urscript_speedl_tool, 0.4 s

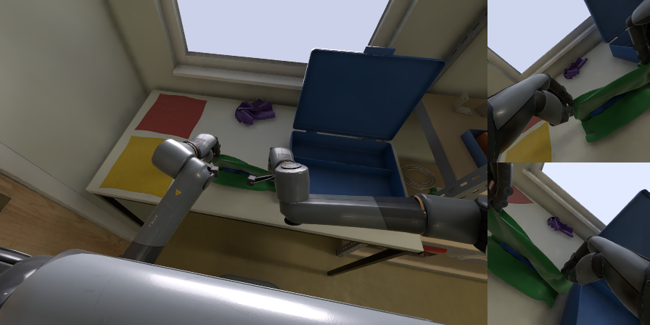R 93 571 361, -3 98 19, 10 -18 98, 0, tips 13 41 124, 23 47 124, 6 49 126, -13 47 121. L -99 552 391, 9 98 15, -24 17 -96, 0, tips 17 -45 121, 25 -59 125, 6 -56 124, -13 -51 121. Base. Head 10 56. Camera 1475, 0 83 56, 100 0 0

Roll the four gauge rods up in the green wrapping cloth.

speedl(in_tool([0.003, -0.021, -0.013, 0.00, 0.00, 0.00]), a=5) # right
rq_move(255) # right
set_thumb([0.000, 0.000, 0.000]) # right
set_index([0.000, 0.000, 0.000]) # right
set_middle([0.000, 0.000, 0.000]) # right
set_ring([0.000, 0.000, 0.000]) # right
speedl(in_tool([0.002, 0.023, -0.014, 0.00, 0.00, 0.00]), a=5) # left
rq_move(255) # left
set_thumb([0.000, 0.000, 0.000]) # left
set_index([0.000, 0.000, 0.000]) # left
set_middle([0.000, 0.000, 0.000]) # left
set_ring([0.000, 0.000, 0.000]) # left
set_base([0.000, 0.000, 0.000])
set_head([0.00, 0.00])
